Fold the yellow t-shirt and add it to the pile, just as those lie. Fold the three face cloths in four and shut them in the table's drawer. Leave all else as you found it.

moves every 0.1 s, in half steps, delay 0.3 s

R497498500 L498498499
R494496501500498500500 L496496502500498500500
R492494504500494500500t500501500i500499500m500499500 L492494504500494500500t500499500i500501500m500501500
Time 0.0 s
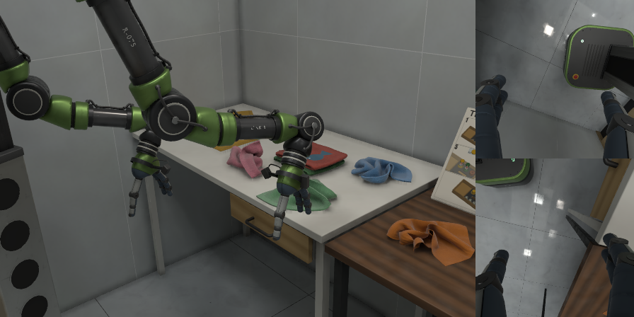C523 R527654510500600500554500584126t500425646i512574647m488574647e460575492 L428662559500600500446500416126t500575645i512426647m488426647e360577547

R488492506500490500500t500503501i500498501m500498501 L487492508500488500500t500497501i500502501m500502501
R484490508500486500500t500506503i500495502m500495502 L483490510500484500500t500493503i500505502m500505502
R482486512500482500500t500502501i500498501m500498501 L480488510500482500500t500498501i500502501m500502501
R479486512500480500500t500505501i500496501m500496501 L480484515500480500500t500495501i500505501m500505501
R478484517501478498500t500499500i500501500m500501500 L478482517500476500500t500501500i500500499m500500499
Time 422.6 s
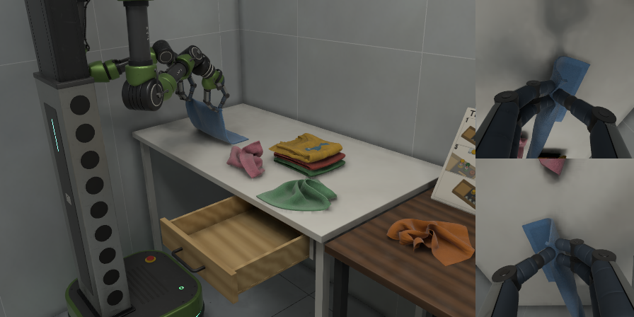C523 R472636700511599513411515457000t500493642i512509644m488509644e422593605 L438636743515599507562485577000t500506642i512492644m488493644e339592696

R483518486 L484518488
R492510491 L491510493
hold
R498500499
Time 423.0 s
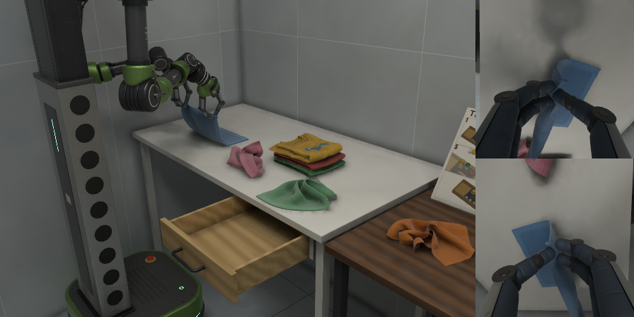C523 R468641696510599513411515457000t500493642i512509644m488509644e421592599 L434641739515599507562485577000t500506642i512492644m488493644e333590695

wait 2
R505500504 L505500504
R511502509499500502500 L511502509499502502500
R518504516499502502500 L518504516
R522508520498502503500 L522506520
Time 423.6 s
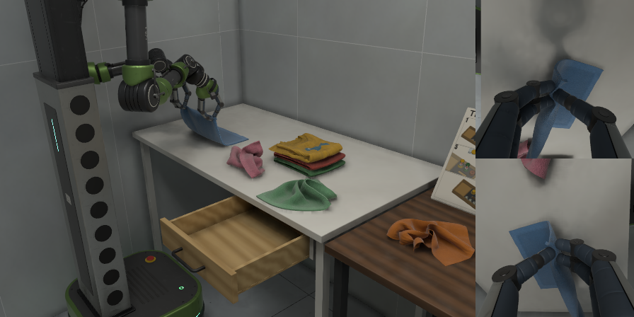C523 R467642696510599513411515457000t500493642i512509644m488509644e421592598 L433642739515599507562485577000t500506642i512492644m488493644e332590695

R527512524 L529512525498500503500
R532516528499502504500 L533514529496500502500
R536520528498502506500 L537520531495500503500
R538524530498500506500 L537522531495502503500
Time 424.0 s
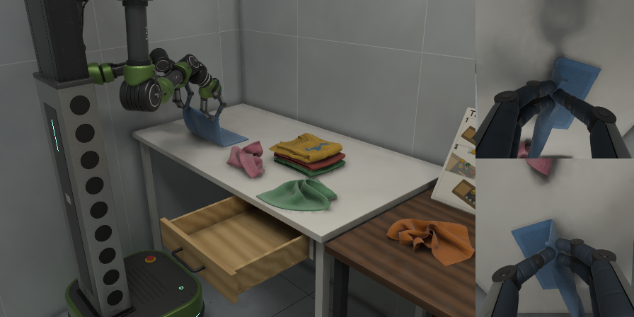C523 R470643698509599512411514457000t500493642i512509644m488509644e422593602 L436643741514599506563486577000t500506642i512492644m488493644e336591695

R538526530496500505500 L538526530493500505500
R536530528497500508500 L536530528493500505500
R533532526497500508500 L535534527493500505500
R533534523495500509500 L531534525493500505500
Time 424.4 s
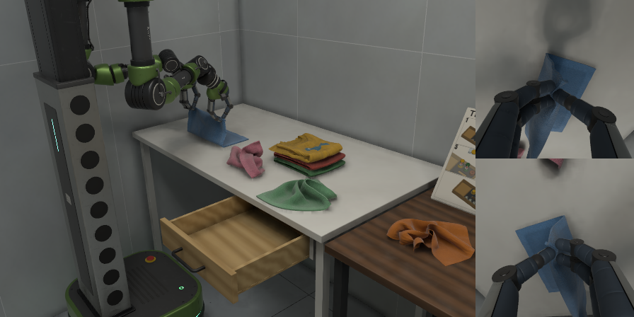C523 R475646703506599511410510458000t500493642i512509644m488509644e424594610 L442646746512599503563490577000t500506642i512492644m488493644e345593698

R530536523495500509500 L530536523492500507500
R530540521495500509500 L528538522491500508500
R527542521496500512500 L528542522491500508500
R528544519496500512500 L527544521491500508500
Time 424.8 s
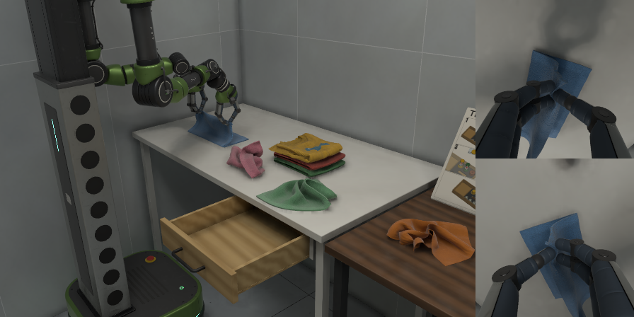C523 R482653709501600508410504458000t500493642i512509644m488509644e428594619 L449653752508600498564496577000t500506642i512492644m488493645e355594702

R525542520496500512500 L525544520492500507500
R522540517495500509500 L524540519492500507500
R519536515497500508500t500515492 L519536515493500505500
R516530512498500506500 L516530512493500505500
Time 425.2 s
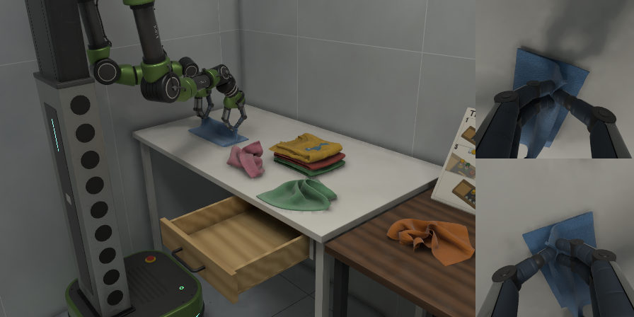C523 R488660713494600505410496457000t500493642i512509644m488509644e433593628 L454660756503600492564504577000t500506641i512492644m488493645e365594707

R514524508499500504500 L511524509i500513494
R509518505498500503500 L509518507498500503500
R505510504
hold
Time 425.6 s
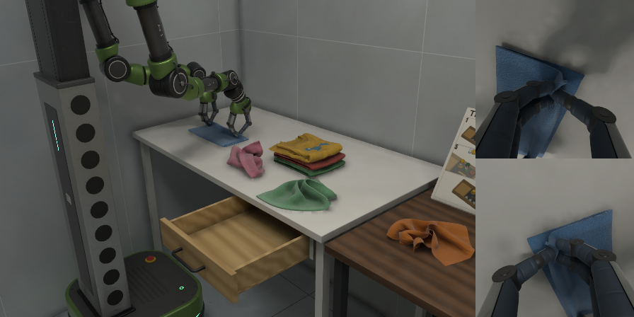C523 R492668716488599502410490458000t500493642i512509644m488509644e438591635 L458668759499599488563510577000t500506641i512492644m488493645e373592712

R500498500
hold
hold
hold
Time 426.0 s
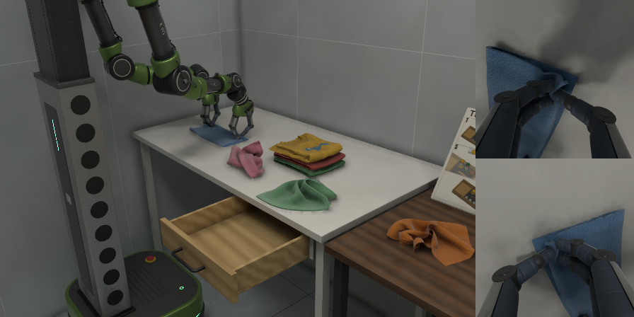C523 R493670717486599501410488458000t500493642i512509644m488509644e440590638 L460670760497599486563512577000t500506641i512492644m488493645e376592713

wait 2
Ri500487494
R500498500t500510496i500491497m500491497 L500498503t500491496i500509497m500509496
R503498500t500499501i500500501m500501500 L502498504t500503501i500499500m500499500
R506498502t500491504i500506502m500507502 L503498505t500511504i500493502m500492502
R506498502t500488504i500508502m500509502 L505498504t500512504i500491502m500490502
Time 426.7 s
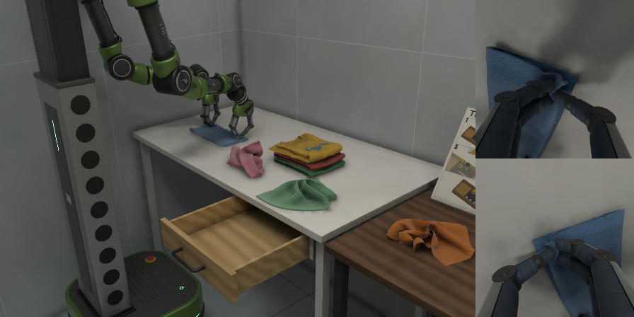C523 R493670717486599501410488458000t500493642i512509644m488509644e440590638 L460670760497599486563512577000t500506641i512492644m488493645e376592713

R506498502t500487503i500509501m500510502 L505498504t500513503i500490502m500489501
R504498501t500494501i500505501m500505501 L503498505t500506501i500494501m500494501
R504498501t500495500i500506500m500505500 L503498505t500506500i500494500m500494500
R504498501i500504500 L502498504
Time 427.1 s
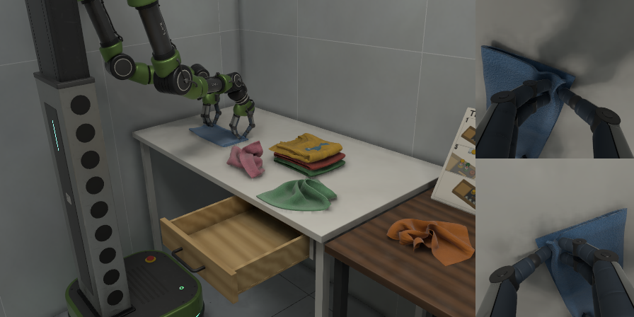C523 R494670718486599501410488458014t500484645i512515646m488515646e441590639 L460670761497599486563512577013t500516645i512486646m488485646e377591714

R506498502t500495500i500506500m500505500 L503498502t500505500i500494500m500495500
R506498502t500497500i500503500 L503498502
R506498502t500495500i500505500m500505500 L505498504t500505500i500494500m500495500
R506496502i500504500m500504500 L503496505i500496500
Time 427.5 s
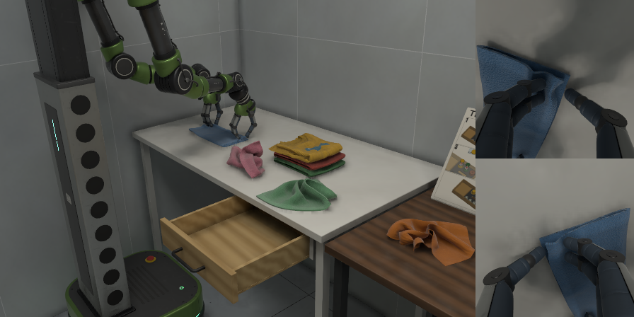C523 R495670718486599501410488458026t500478646i512521647m488521647e441590640 L461670762497599486563512577027t500523646i512479646m488479647e378591715

R503488500 L500488503
R500478500 L500478500
R498468499 L498468499
R500460500 L500460497
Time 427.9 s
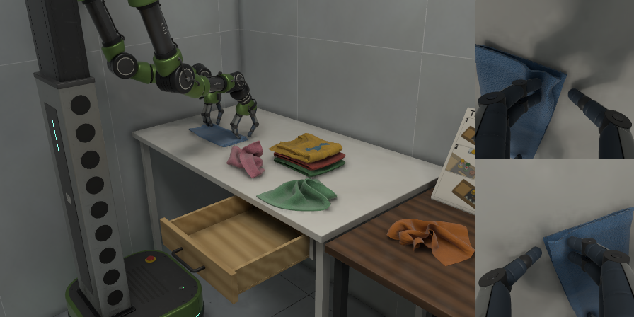C523 R496670719486599501410488458036t500473646i512526647m488526647e442589641 L462670763497599486563512577037t500528646i512473646m488474647e379591715

R503458502 L503456502
R506458505 L506458505
R509462507 L509464507
R509470505 L508470506
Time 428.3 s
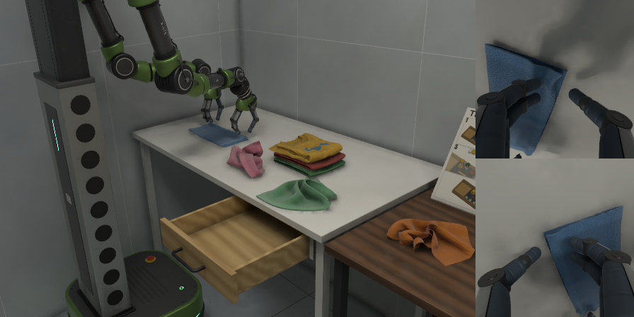C523 R497664719487599501410488458038t500472646i512527647m488527647e442590640 L462664763497599487563512577038t500528646i512473646m488473647e379591715

R504480501502506501500 L503480502498496499500
R500490497500512503500 L498490499498490499500t500499500
R495494493500518503500 L492494497497482500500
R493496492500522503500 L489496494497476500500
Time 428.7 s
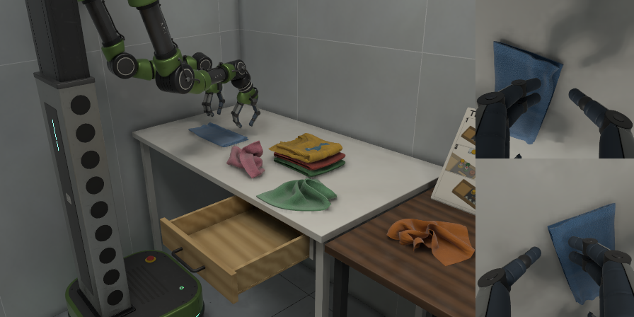C523 R498658720486599501410488458038t500472646i512527647m488527647e442590640 L464658765497599486563512577038t500528646i512473646m488473647e379591715

R490496490502528504500 L487494495496470499500
R489496489502534504500t500501500i500499500m500499500 L485496493496464499500t500499500m500501500
R488494486501540506500 L484494495494460501500i500501500
R488494486501542506500 L483494492494458501500i500500501
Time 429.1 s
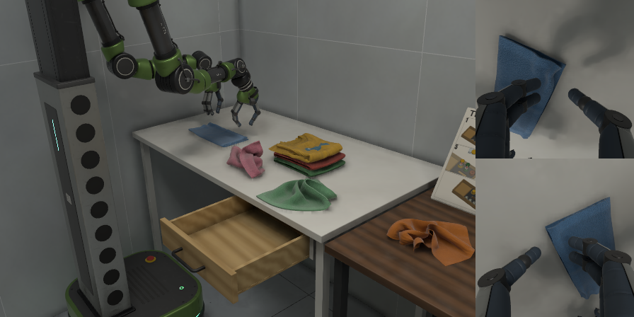C523 R498657719485599504406487469038t500472646i512527647m488527647e442590640 L463657764500599484554513583038t500528646i512473646m488473647e379591715

R490494484501544506500 L483492492493456499500i500501500
R487494485502544507500 L482494491493456499500t500499500
R487494485502544507500 L481494492494456501500t500499500
R488494486502544507500t500501500i500499500m500499500 L481494492494456501500
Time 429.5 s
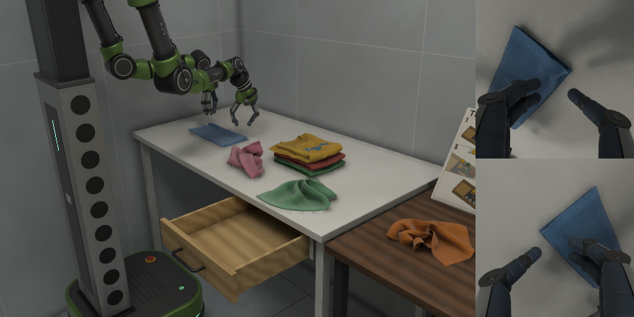C523 R496656717483598509402484493036t500473646i512526647m488526647e441590639 L460656763504598481531516594036t500527646i512473647m488474647e377591714

R488494486501544506500 L481494492494456501500i500501500m500501500
R488494486501544506500 L482494491493456499500
R487492485501544506500 L482494491493454499500
R487492485501544506500i500499500 L482492491493454499500t500499500
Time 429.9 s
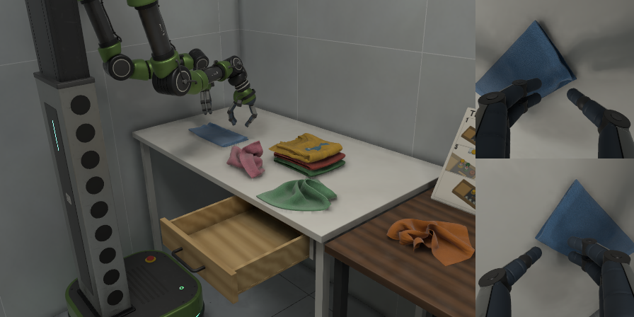C523 R494655715482597515404479520035t500473646i512526647m488526647e440591637 L457655762510597479504520598035t500526646i512474646m488474647e376592713

R487494485502542507500 L481494492494456501500t500499500i500501500m500501500
R487494485502542507500 L481494492494458501500t500500499
R488494486502542507500 L483494492494458501500t500501500
R490494487501540506500t500501500m500499500 L483494492494460501500t500499500
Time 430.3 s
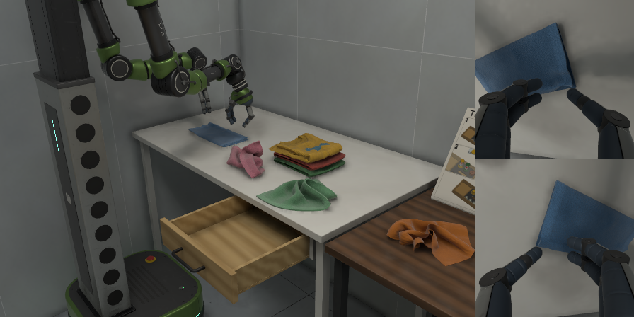C523 R492654712484597520414476545034t500474646i512525647m488525647e439591636 L454654760517596479476525594034t500525645i512475646m488475647e374592712

R491496488501534506500 L485494493494466501500t500500501
R490496490500528503500 L487496495494470501500
R492496491500522503500 L491496495496476499500
R493496492500518503500 L492496497497482500500
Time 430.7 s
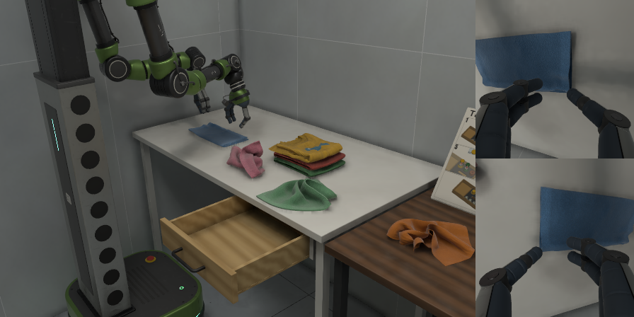C523 R490653710486596526430472566033t500474646i512525647m488525647e438591635 L451653759522596481453528584033t500525645i512475646m488476647e373592712

L495498496
L497498498500496500500
hold
hold
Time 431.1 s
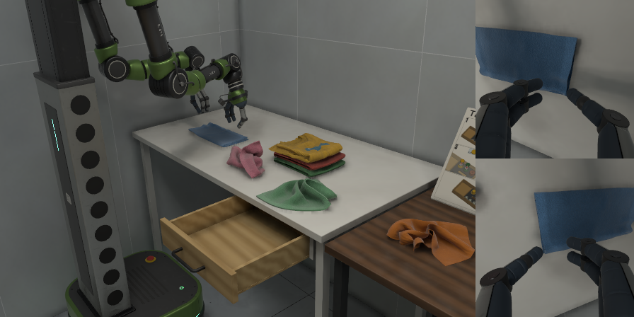C523 R489653709488595528440471575033t500475646i512524647m488524647e438592634 L450653759525595482441530575033t500526646i512475646m488476647e372593711

hold
hold
hold
L498498496
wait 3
R497504500 L500504497
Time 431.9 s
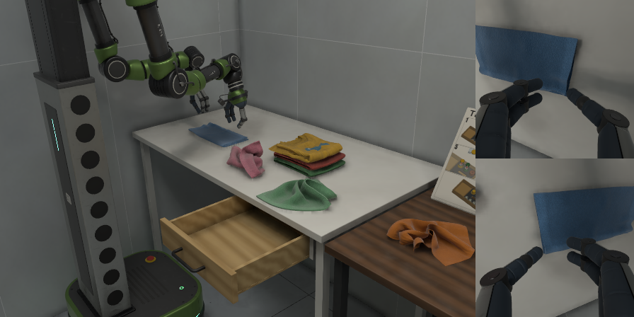C523 R489653709488595528441471575033t500475646i512524647m488524647e438592634 L449653758525595482441530575033t500526646i512475646m488476647e372593711

R494512501498500499500i500499500 L500512497502500501500i500501500m500501500
R492520501495500496500 L502520494505500504500
R490526503494500495500 L503526492505500507500
R491530505494500495500 L503530492505500507500
R492534504492500497500t500501500m500499500 L503534492505500507500t500499499
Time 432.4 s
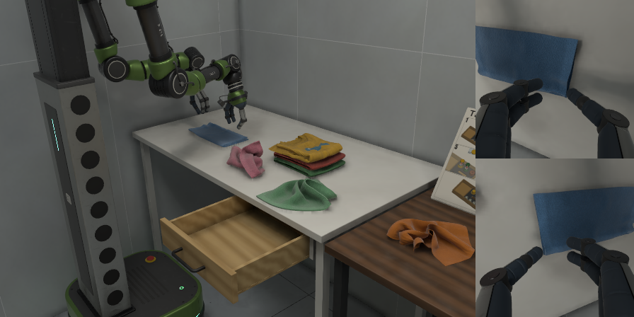C523 R488654709488596527441471575032t500475646i512524647m488524647e438592634 L449654758524595482440529575033t500526646i512476646m488476646e372593711

R493534502492500497500 L502534494508500506500
R493534502491500495500 L502534494508502506500
R494534501492500494500 L502534494508502506500
R494536501494500495500 L501536496505500507500
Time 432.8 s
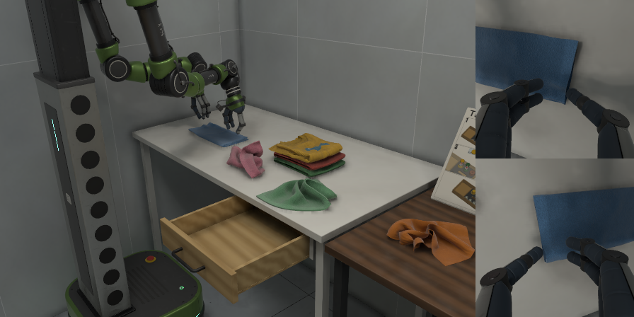C523 R487660710491597523440476576031t500475646i512524647m488524647e438591636 L450660757520597485439524576032t500525646i512476646m488476646e373592711

R496534499495500496500 L500534497505500504500
R497532500 L500532497
R498526499 L498526499502500501500
R498518499 L498518499
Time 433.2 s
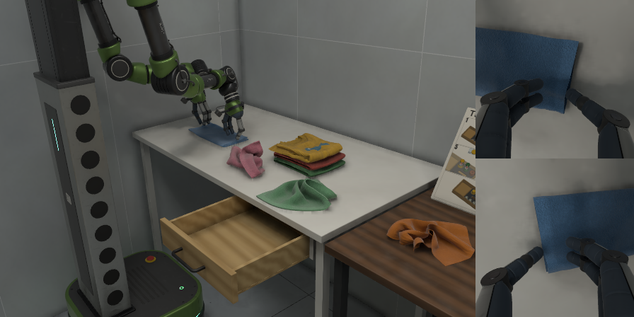C523 R486667710494598518439482577031t500476646i512524647m488523647e438590639 L451667756516598489439518577031t500524645i512476646m488476646e376592712

R497510500 L500510497
R496506502 L501504496t500498500i500502500m500503500
R495506503t500506498i500495499m500495499 L502504494t500490497i500508498m500509498
R495506503t500513496i500490497m500490497 L503504492t500482493i500515495m500515495
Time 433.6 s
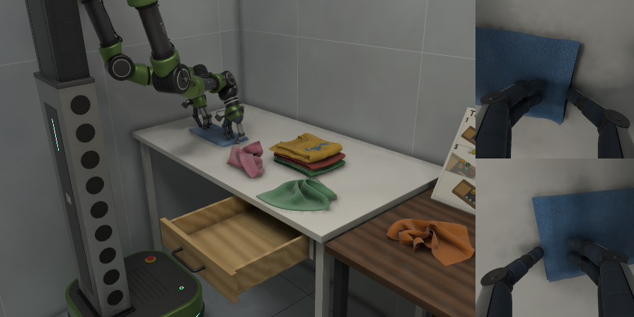C523 R486671710495598517439483578030t500476645i512524647m488523647e439590641 L451671756515598490439517577031t500524645i512476646m488476646e377591712

R495504503t500520492i500484495m500484495 Lt500478491i500518494m500518494
R495502503t500520491i500483494m500483494 L502500494i500515495m500515495
R496500502t500515493i500484494m500486495 L499500494i500513496m500512496
R496500502t500509497i500488496m500489497 L501500493t500492498
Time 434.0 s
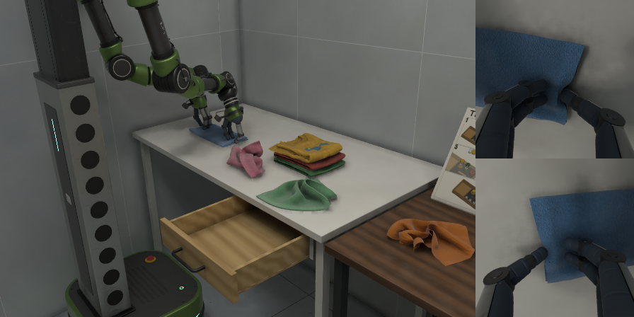C523 R485672711494598517439483577017t500485643i512519645m488518645e439590641 L451672755515598490439517577010t500512641i512484644m488486644e378591712

R496500502 Lt500491497i500512496m500511496
R496500502t500509497i500488496m500489496 L502502494i500512496
Rt500508497i500489496m500490496 L501502496t500491497m500510496
Rt500506498i500491497m500492497 Lt500493498i500510497m500509497
